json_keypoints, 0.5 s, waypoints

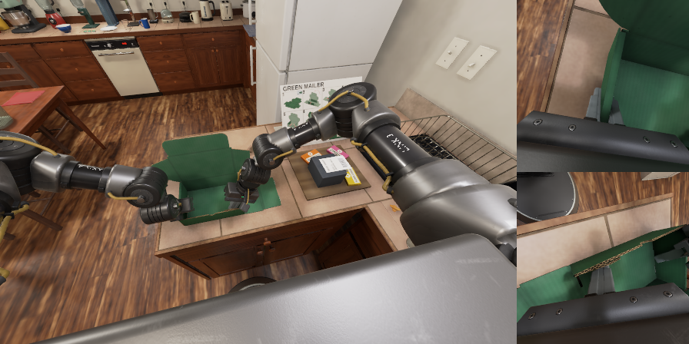R 431 22 43, -6 47 -88, 3 88 47, 0. L 486 205 27, 49 0 -87, 1 -100 0, 9. Head -12 52. Camera 123 -16 642, 60 -13 -79, -21 -98 0
{"right": {"points": [438.6, -33.9, 148.6, 431.0, 13.5, 38.1, 431.6, 31.2, 47.5]}, "left": {"points": [426.9, 204.3, 131.1, 485.9, 190.2, 26.5, 485.7, 219.0, 26.5]}, "head": [-0.208, 0.909]}

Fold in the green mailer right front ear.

{"right": {"points": [435.2, -38.7, 155.4, 427.8, 8.9, 45.0, 428.3, 26.9, 54.6]}, "left": {"points": [426.4, 205.5, 127.7, 486.6, 196.5, 23.8, 486.1, 216.5, 23.8]}}
